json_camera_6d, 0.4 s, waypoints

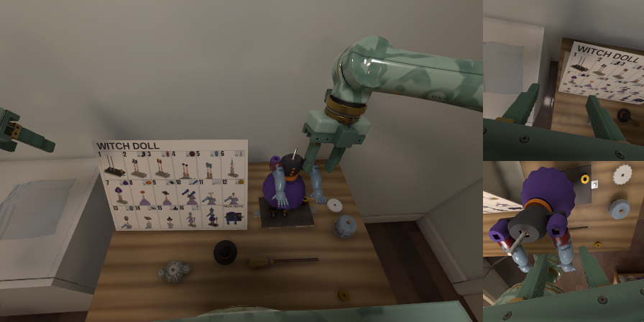R 172 12 475, -13 80 58, 98 2 20, 44. L -416 -30 413, 2 30 95, 100 2 -3, 68. Base. Head -3 52. Camera 682, 0 -61 -79
{"right": {"position": [0.172, 0.012, 0.475], "rotation": [-0.153, -0.597, 0.787, 0.979, 0.015, 0.201], "gripper": 0.044}, "left": {"position": [-0.416, -0.030, 0.413], "rotation": [0.027, -0.952, 0.304, 0.999, 0.018, -0.029], "gripper": 0.068}, "base": [0.000, 0.000, 0.000], "head": [-0.057, 0.908]}

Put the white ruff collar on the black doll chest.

{"right": {"position": [0.250, -0.013, 0.487], "rotation": [-0.172, -0.759, 0.628, 0.982, -0.078, 0.174], "gripper": 0.056}, "left": {"position": [-0.416, -0.030, 0.413], "rotation": [0.027, -0.952, 0.304, 0.999, 0.018, -0.030], "gripper": 0.068}, "base": [0.000, 0.000, 0.000], "head": [-0.058, 0.908]}
